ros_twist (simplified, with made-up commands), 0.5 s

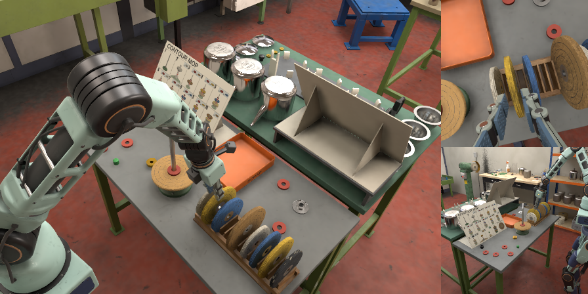R 498 -124 187, 26 -4 -97, -16 -99 0, 25. Base. Camera -34 -514 1046, 57 40 -71, 61 -79 4

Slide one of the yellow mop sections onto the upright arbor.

twist: {linear: {x: 0.010, y: -0.001, z: -0.042}, angular: {x: 0.00, y: 0.00, z: 0.00}}
gripper: {position: 0.025}
cmd_vel: {linear: {x: 0.000, y: 0.000}, angular: {z: 0.000}}
